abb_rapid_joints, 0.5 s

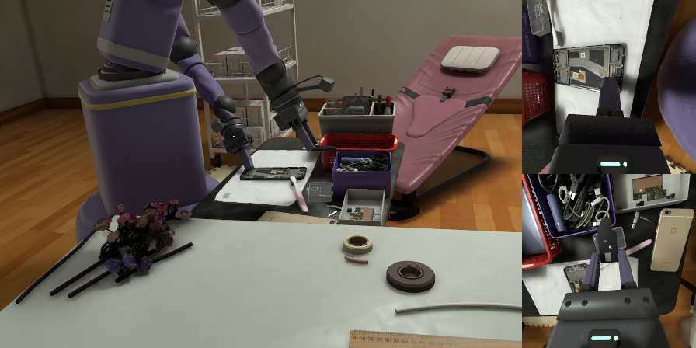R joints 9 79 -47 109 9 -47 -67, 288 -375 124, 33 -32 -89, -67 -74 2, 26. L joints 35 -3 -84 51 48 -16 87, 226 -161 21, 3 -69 -73, -63 55 -54, 0. Torso joints 11. Camera -225 -1267 459, 37 85 -36, 90 -43 -8
T_ROB_R: MoveAbsJ [9.4,79.4,-46.9,109.1,8.9,-47.0,-67.4], vmax, fine, tool0;
T_ROB_R: g_MoveTo 25.9;
T_ROB_L: MoveAbsJ [35.5,-2.9,-84.2,50.9,48.4,-15.7,86.7], vmax, fine, tool0;
T_ROB_L: g_MoveTo 0.0;
Set_torso [11.3];

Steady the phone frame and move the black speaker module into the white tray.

T_ROB_R: MoveAbsJ [23.0,72.1,-53.3,72.3,34.0,-22.0,-101.3], vmax, fine, tool0;
T_ROB_R: g_MoveTo 16.0;
T_ROB_L: MoveAbsJ [35.5,-3.1,-84.3,50.4,48.4,-15.6,86.6], vmax, fine, tool0;
